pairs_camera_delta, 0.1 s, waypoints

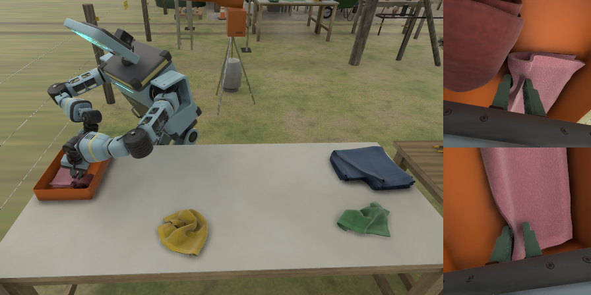R -705 31 1482, -27 88 40, -96 -20 -20, 20. L -693 137 1341, -29 68 68, -96 -20 -21, 21. Base. Camera 931, 1 -81 -58

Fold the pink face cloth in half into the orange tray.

R: position x=+2 y=-2 z=-1 rotation rx=-0.2 ry=+0.3 rz=-0.4 grip=+11 | L: position x=+1 y=-2 z=-1 rotation rx=+0.0 ry=+0.5 rz=-0.5 grip=+9 | base forward=+0 left=+0 turn_left=+0.0
